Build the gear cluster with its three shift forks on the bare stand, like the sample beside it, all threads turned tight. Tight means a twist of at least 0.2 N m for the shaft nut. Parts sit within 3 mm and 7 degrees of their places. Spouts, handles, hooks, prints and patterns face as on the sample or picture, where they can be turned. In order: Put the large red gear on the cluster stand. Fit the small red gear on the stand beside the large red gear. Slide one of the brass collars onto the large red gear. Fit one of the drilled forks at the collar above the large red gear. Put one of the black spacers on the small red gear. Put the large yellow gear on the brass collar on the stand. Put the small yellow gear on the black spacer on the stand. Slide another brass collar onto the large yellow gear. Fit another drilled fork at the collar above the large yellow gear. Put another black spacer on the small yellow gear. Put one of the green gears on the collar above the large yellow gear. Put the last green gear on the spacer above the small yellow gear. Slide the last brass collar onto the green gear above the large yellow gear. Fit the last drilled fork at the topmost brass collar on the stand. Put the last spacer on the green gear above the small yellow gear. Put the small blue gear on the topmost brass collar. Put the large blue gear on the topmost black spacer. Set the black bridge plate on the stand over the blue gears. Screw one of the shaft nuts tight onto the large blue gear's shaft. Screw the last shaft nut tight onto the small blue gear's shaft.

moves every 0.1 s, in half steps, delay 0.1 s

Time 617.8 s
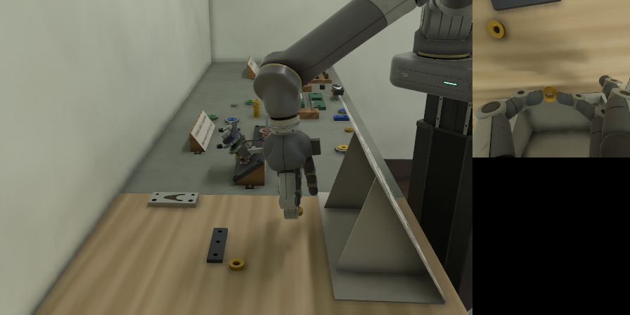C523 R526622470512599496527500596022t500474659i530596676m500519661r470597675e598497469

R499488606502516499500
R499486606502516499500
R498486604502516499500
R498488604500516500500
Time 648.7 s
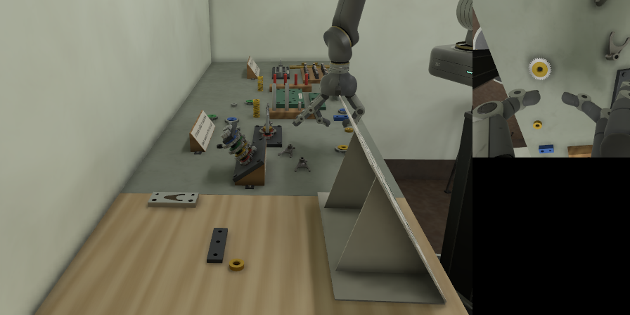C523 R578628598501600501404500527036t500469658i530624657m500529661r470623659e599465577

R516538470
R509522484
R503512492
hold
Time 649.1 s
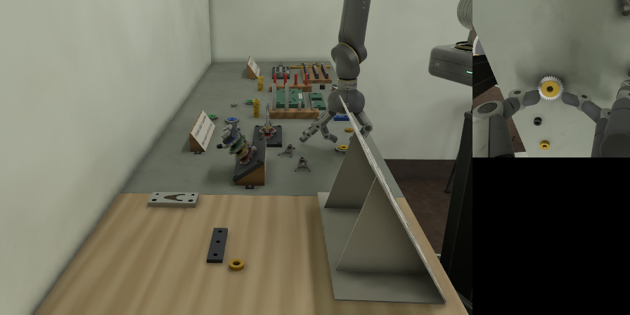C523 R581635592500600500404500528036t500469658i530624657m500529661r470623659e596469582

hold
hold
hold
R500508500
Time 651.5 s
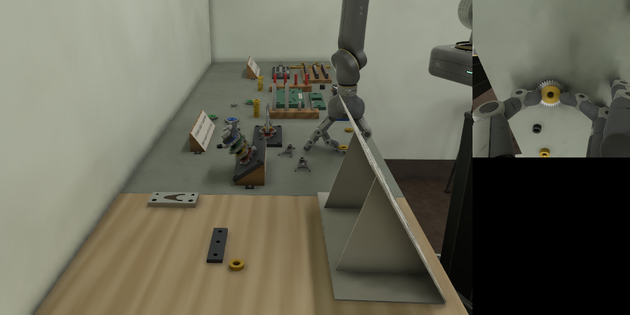C523 R581639593500600500404500528029t500472658i530609669m500524660r470605672e593472586

Ri500492505
R500498500i500492505
R500494500500500500500i500492504
R499482503
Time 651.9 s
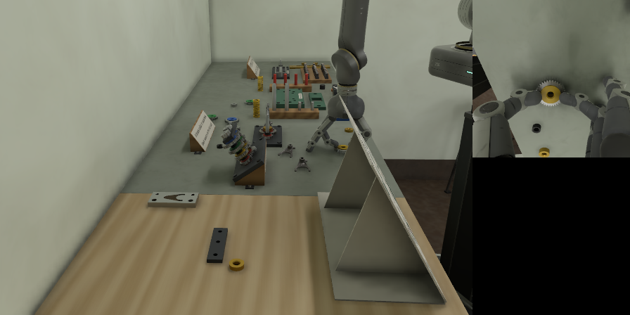C523 R581639593500600500404500528029t500472658i530601674m500524660r470603673e594472586

R491466506
R472448515t500507497i500497501
R453434529500498500500
R438430539e521480434
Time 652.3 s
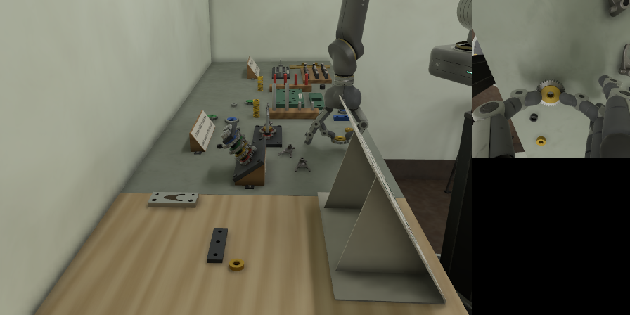C523 R575628596499600500404500527029t500472658i530595676m500524660r470603674e599465575

R429434545502498499500e513490450
R427438544
R426438546
R426442548500498500500
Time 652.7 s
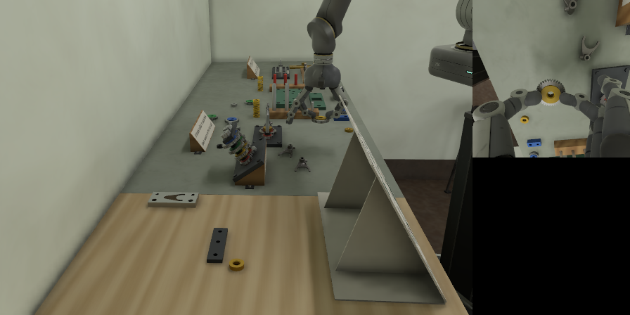C523 R559614606500600500403500526029t500472658i530595676m500524660r470603674e601463568

R423446550
R419454551
R417464552500498500500
R416478554
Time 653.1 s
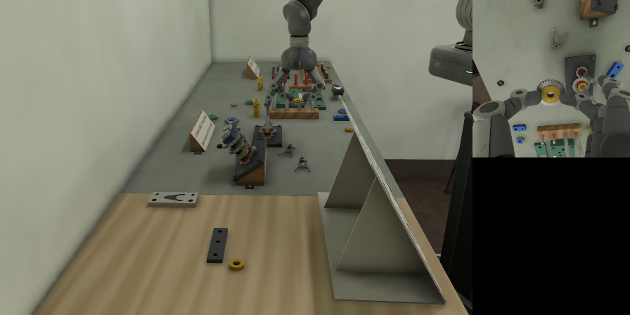C523 R542604617500600500403500525029t500472658i530595676m500524660r470603674e597467571

R416492554
R425502549501498502500
R438508539
R460512524
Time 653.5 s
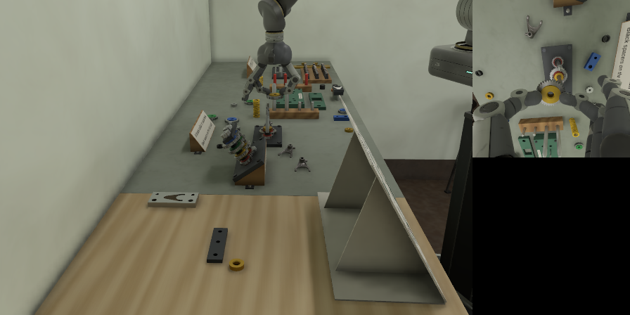C523 R525604628501600500403501524029t500472658i530595676m500524660r470603674e588478578

R479512512
R493508503
hold
R502498499
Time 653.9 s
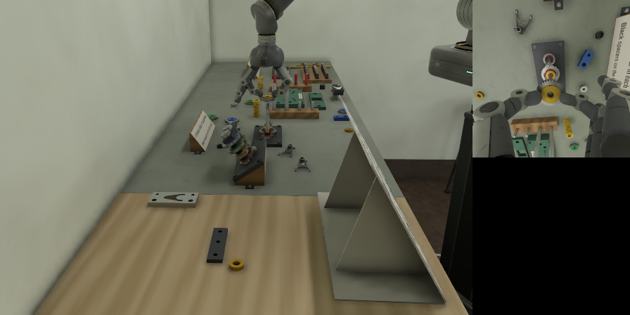C523 R522606630500600500403500524029t500472658i530595676m500524660r470603674e587480579

hold
hold
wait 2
R502514499
R502530499
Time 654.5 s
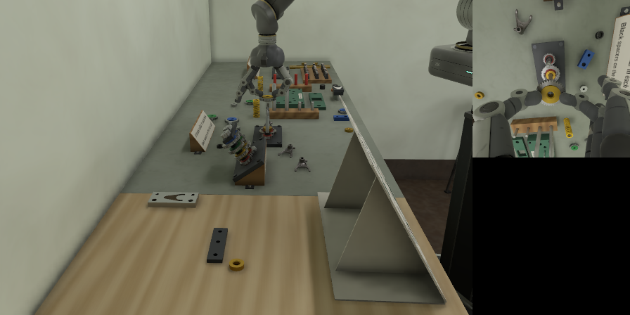C523 R522606630500600500403500524029t500472658i530595676m500524660r470603674e586481579

R500540500
R499544498e483528500
R502552499
R500556500
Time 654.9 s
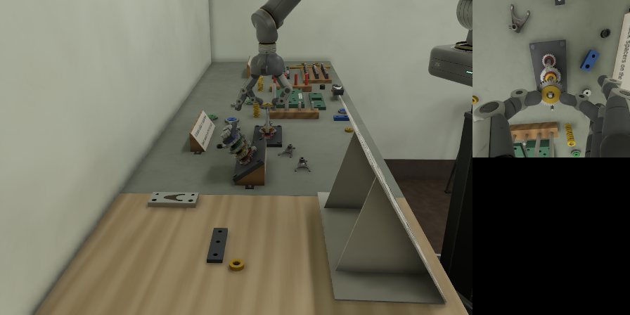C523 R523615630500600500403500524029t500472658i530595676m500524660r470603674e583487580

R500556500
R500554500
R500540500
R502522499
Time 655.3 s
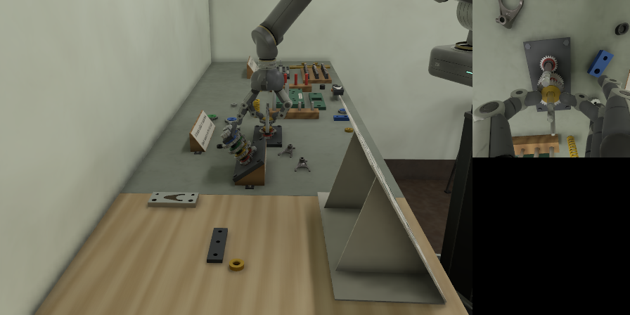C523 R523628630500600500403500524029t500472658i530595676m500524660r470603674e579494582

R500506500
hold
hold
hold
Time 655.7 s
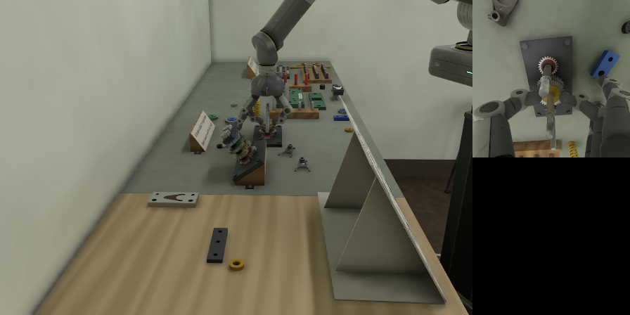C523 R523630630500600500403500524029t500472658i530595676m500524660r470603674e579494582

Rt500503499m500495498r500503498
R502496499t500500499m500499500r500501500
R500482500t500498500m500502500
R500464500t500497500m500503500
R501440497t500493500i500509496m500508500r500507496
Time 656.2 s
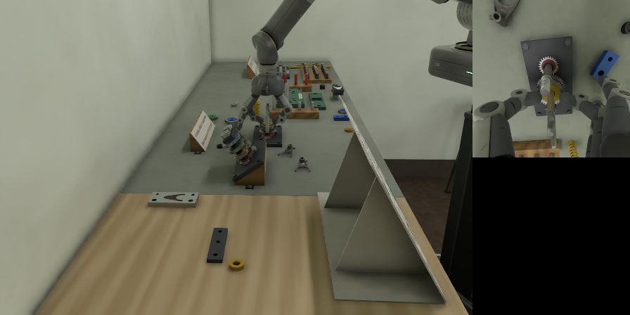C523 R523627630500600500403500524030t500471658i530595676m500525660r470603674e580492582

R506422493500502500500t500495500i500517491r500512492
R522420474499508498500i500517490r500510493
R537430453499516498500i500516489r500513490
R549452433500522500500i500514489r500510492e540442437
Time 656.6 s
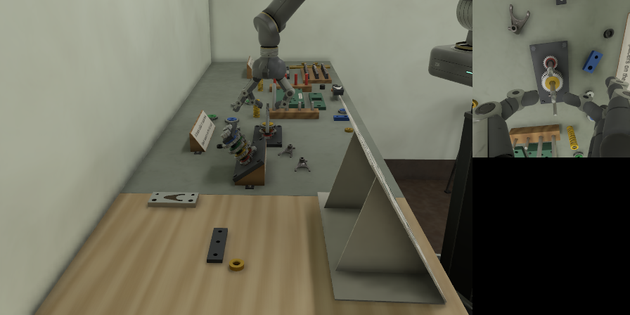C523 R526611626500600500404500528042t500466658i530611668m500532660r470613667e588479576

R557472422500524500500i500511492r500508493
R560490418499526498500i500507494r500506495
R561502420501526497500
R561514420499526498500
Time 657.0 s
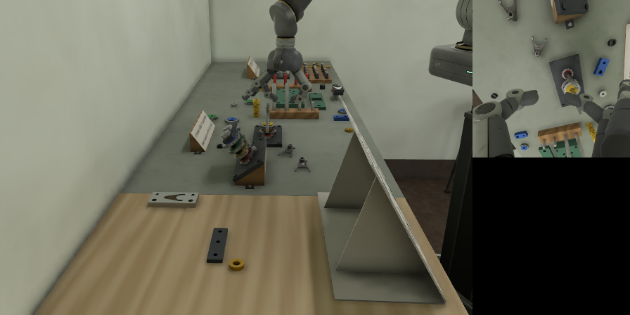C523 R538606609499600500411499546043t500466658i530624658m500532660r470623659e597469562

R560520418499526498500i500505496r500501499
R560526423499526498500i500505496
R558532424499524498500
R558534424499524498500
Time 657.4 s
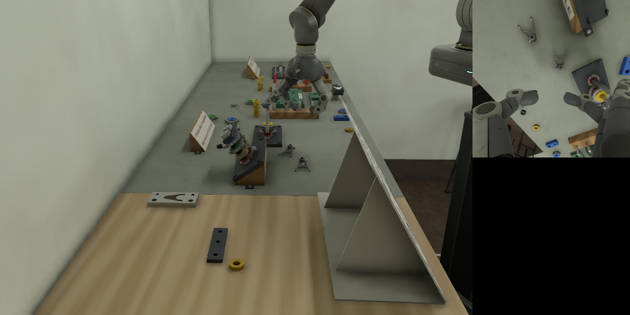C523 R552611591499600500422499563043t500466658i530623658m500532660r470625657e603465552

R558534424499524498500
R558534424500524500500e520504451
R558536424500526500500
R558536424500524500500
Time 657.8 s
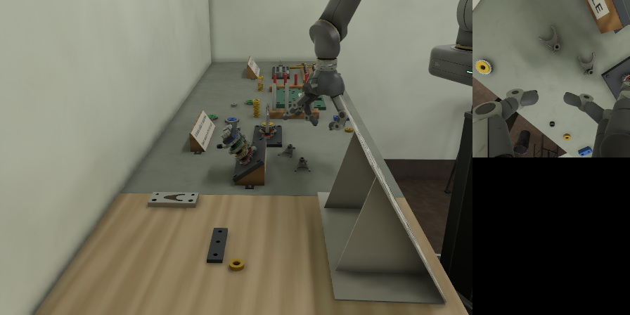C523 R565618574500600501435499576043t500466658i530625657m500532660r470625657e607466541

R558534424497524499500
R559534425497524499500
R559534425500524500500
R555534427500524500500
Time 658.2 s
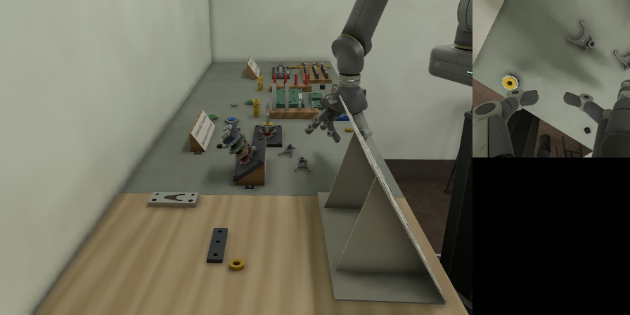C523 R577626557500600500451500587043t500466658i530625657m500532660r470625657e611467533

R550532431500522500500
R543528445500518500500
R534524456498514501500e506512476
R521518472497508499500e499512486
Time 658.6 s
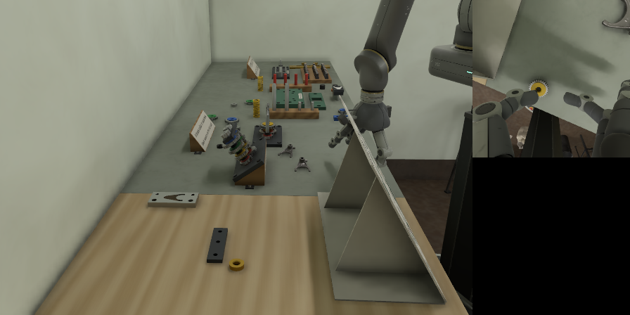C523 R588633544500600501466499594043t500466658i530625657m500532660r470625657e613470526

R511514485499504498500e495508493
R504508494e496504500
Re497500503
hold
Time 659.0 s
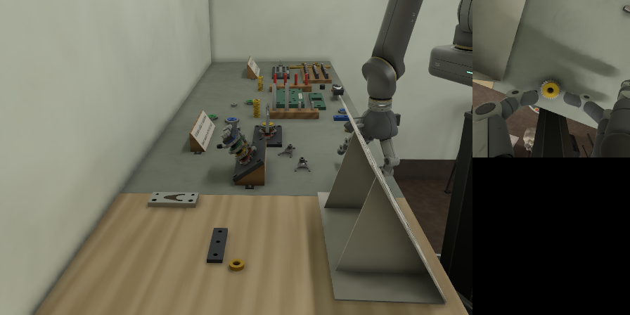C523 R590636540500600501469499595043t500466658i530625657m500532660r470625657e612472525

hold
hold
R499510498
R499520498
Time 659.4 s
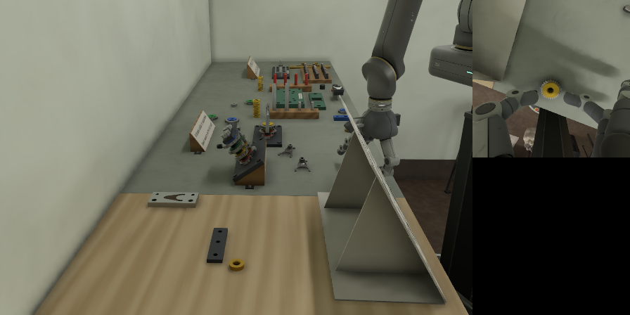C523 R590636540500600500469500595043t500466658i530625657m500532660r470625657e612472525

R497520499
R497512499
R500506500
hold
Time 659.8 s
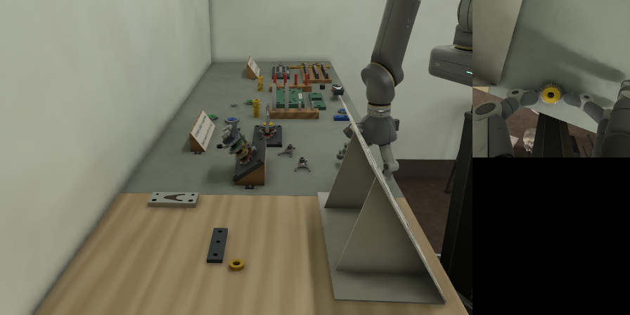C523 R590640540501600501469500595043t500466658i530625657m500532660r470625657e609475525

hold
hold
Rt500506500m500495500
hold
Rt500506500m500495500
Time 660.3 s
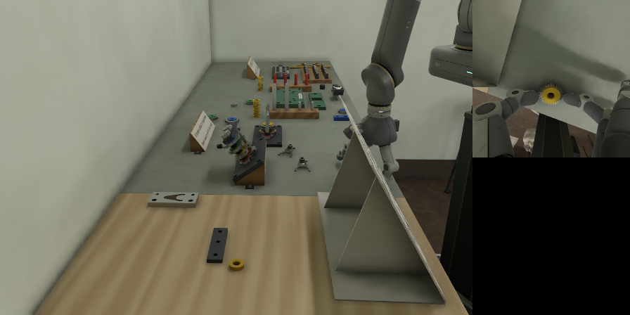C523 R590640540500600500469500595039t500468658i530625657m500530660r470625657e609475525

Rt500504500m500495500
Rt500498500m500495500
Rt500499499m500497498r500499501
Rt500503498i500497503m500493497r500495504
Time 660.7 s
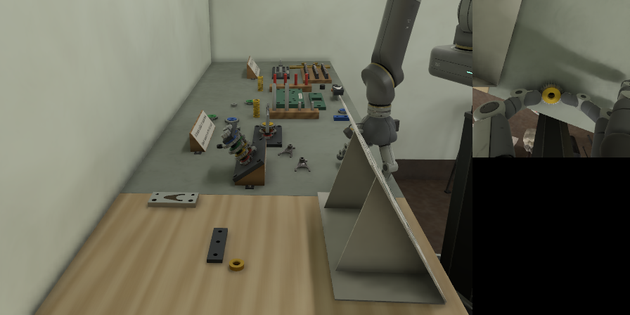C523 R590640540500600500469500595032t500470658i530625657m500526661r470625657e609475525

Rt500507497i500493506m500490495r500493506
R500498500i500492506r500493506
R500496500t500509497i500492506m500488495r500492506
R498486501i500492506r500492506
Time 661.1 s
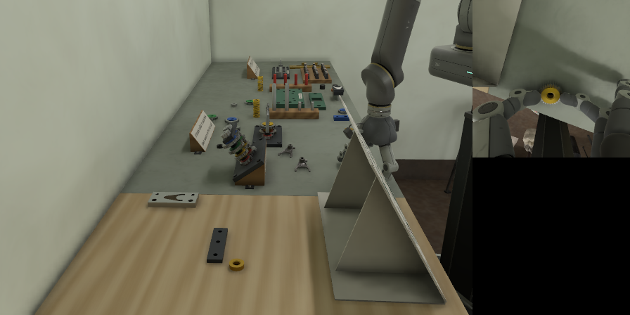C523 R590640540500600500469500595032t500470658i530617663m500525660r470618663e609475525

R497472503i500492505r500492506
R489458515498496501500i500492505r500492505
R472446532498490501500i500492505r500492505
R456444552500484500500i500492505r500494504
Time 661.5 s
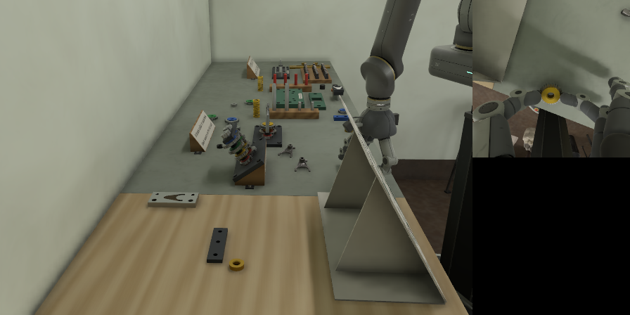C523 R588632542500600500466500594032t500470658i530608669m500526660r470608670e614468528

R444452565502482499500i500492505r500493504
R436460572502480499500i500493504r500495503
R432460574500478500500r500498501
R435460575500478500500i500497501r500498501
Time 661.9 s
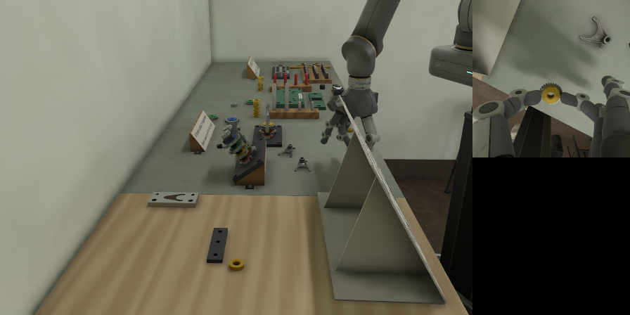C523 R575622557500600500453500588032t500470658i530599675m500526660r470601674e613464536

R435462575500478500500
R434462573500480500500
R434460573500480500500i500498501
R435460575503478501500e479504530
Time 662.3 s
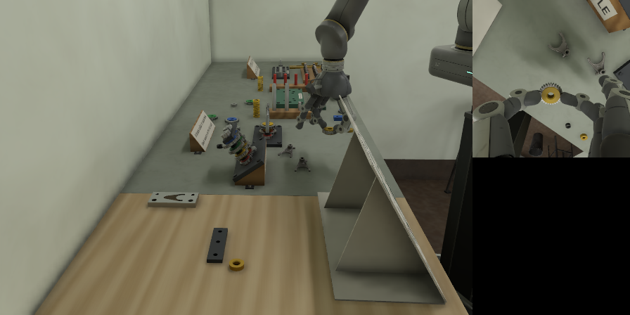C523 R561613573500600499439501579032t500470658i530597675m500526660r470600675e608463545

R436462572503478501500e478506530
R434464573500478500500e474510538
R433466576500478500500
R433472576501480502500
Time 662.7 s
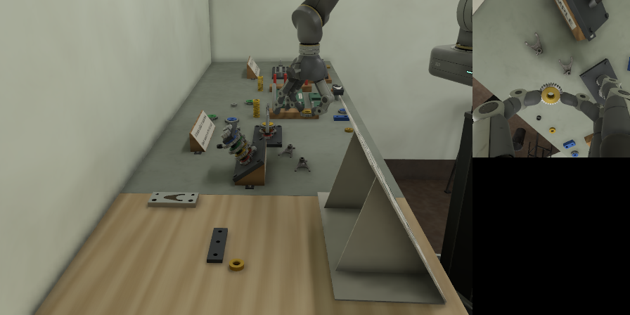C523 R546605590501600500426500567032t500470658i530595676m500526660r470600675e602466553

R433478576501478502500
R433486576500478500500
R431496576500478500500
R440506566501480502500
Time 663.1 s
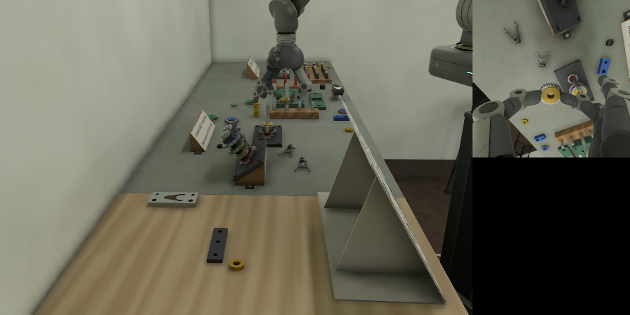C523 R531601607501600500416501554032t500470658i530595676m500526660r470600675e593472564

R453514555501484502500
R469520536501490502500
R484520519
R493514505
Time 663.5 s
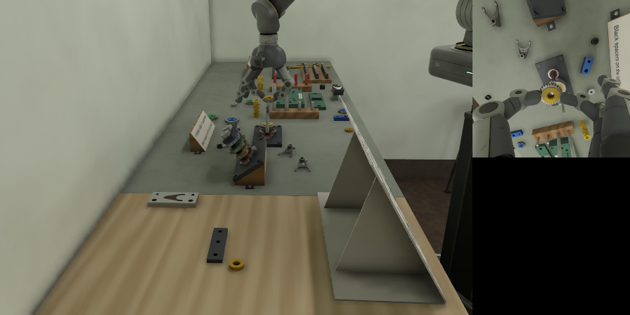C523 R522605618501600500411501545032t500470658i530595676m500526660r470600675e587479571

R500506500501500502500
hold
R500498500
hold
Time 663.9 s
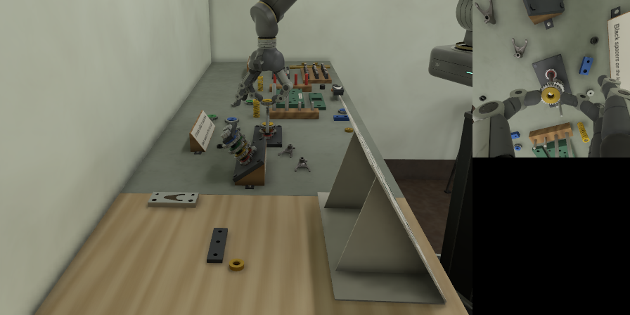C523 R522606618500600500411500545032t500470658i530595676m500526660r470600675e587480571

hold
hold
hold
R500514500
R501530497
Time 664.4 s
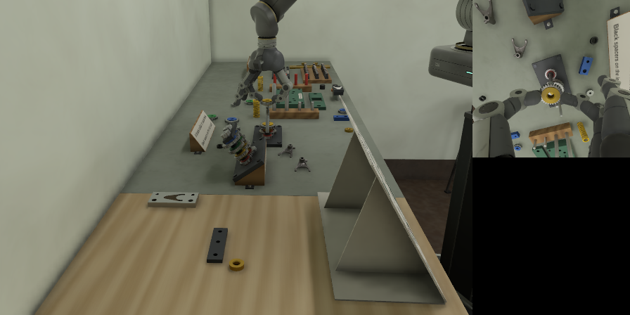C523 R521607618500600500411500545032t500470658i530595676m500526660r470600675e587480571

R501542497
R500546500
R500552500
R500556500
